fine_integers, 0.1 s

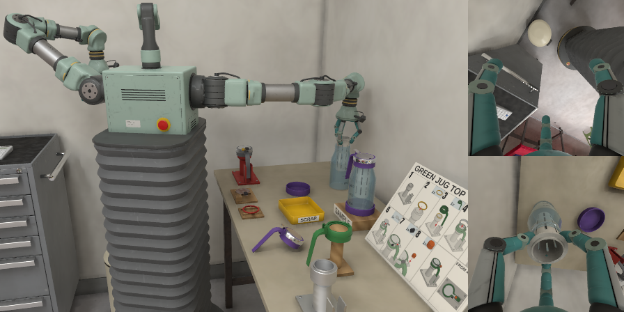R 396 -688 214, 0 6 -100, -6 100 6, 45, tips 0 -28 145, 27 17 146, -27 16 146. L 301 336 401, 0 0 -100, 0 -100 0, 142, tips 0 82 147, 71 -41 147, -71 -41 147. Base. Camera -1300 -502 707, 93 16 -32, 16 -99 -1
39626,-68829,21360,-883,31356,989,4518,0,-2836,14519,2688,1683,14593,-2708,1646,14594,30073,33583,40143,-31412,3,27,14210,0,8201,14657,7110,-4105,14652,-7108,-4107,14653,0,0,0

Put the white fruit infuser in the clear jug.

39655,-68778,20748,-881,31330,978,3073,0,-2065,14249,918,1001,13904,-926,995,13910,30092,33611,40127,-31419,0,29,14210,0,8202,14656,7110,-4105,14652,-7108,-4107,14652,-7,12,-6
